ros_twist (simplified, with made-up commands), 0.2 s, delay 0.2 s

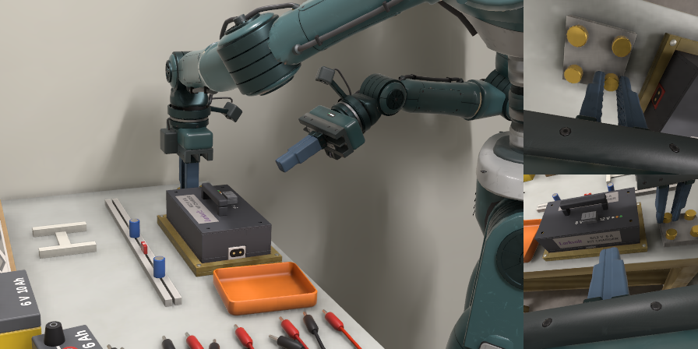R 362 29 99, 56 68 -47, 78 -63 1, 0. L 523 54 29, 1 -1 -100, -70 71 -1, 16. Base. Camera -40 1138 451, 35 -89 -30, -93 -38 3

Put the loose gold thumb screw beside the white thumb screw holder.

right_twist: {linear: {x: 0.000, y: 0.000, z: 0.000}, angular: {x: 0.00, y: 0.00, z: 0.00}}
right_gripper: {position: 0.000}
left_twist: {linear: {x: 0.000, y: 0.000, z: 0.000}, angular: {x: 0.00, y: 0.00, z: 0.00}}
left_gripper: {position: 0.031}
cmd_vel: {linear: {x: 0.000, y: 0.000}, angular: {z: 0.00}}
